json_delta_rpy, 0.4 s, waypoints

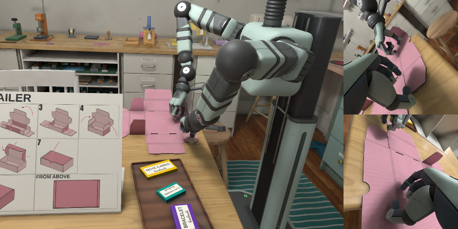R 337 -110 751, -8 7 -99, 65 76 0, 15, tips 14 20 90, 14 59 91, 5 37 62, -8 34 55. L 325 69 761, 3 -27 -96, -12 95 -27, 15, tips 14 -20 91, 14 -59 91, 5 -36 63, -8 -34 56. Base. Camera 514 985 1271, -12 -90 -41, -99 10 6

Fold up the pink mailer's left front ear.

{"right": {"position": {"x": -6.6, "y": -0.9, "z": -21.0}, "rotation": {"roll": 0.0, "pitch": 0.2, "yaw": 0.1}, "thumb": {"thumb_x": 0.0, "thumb_y": -0.1, "thumb_z": 0.0}, "index": {"index_x": -0.1, "index_y": 0.4, "index_z": 0.6}, "middle": {"middle_x": 0.0, "middle_y": -0.2, "middle_z": -0.5}, "ring": {"ring_x": 0.0, "ring_y": 0.3, "ring_z": -0.3}}, "left": {"position": {"x": -6.2, "y": 0.5, "z": -3.6}, "rotation": {"roll": 0.6, "pitch": 0.4, "yaw": 0.0}, "thumb": {"thumb_x": 0.0, "thumb_y": 0.7, "thumb_z": -0.4}, "index": {"index_x": -0.2, "index_y": 0.1, "index_z": -0.1}, "middle": {"middle_x": 0.0, "middle_y": 0.0, "middle_z": 0.1}, "ring": {"ring_x": 0.0, "ring_y": 0.7, "ring_z": -0.3}}, "base": {"forward": 0.0, "left": -0.2, "turn_left": 0.0}}
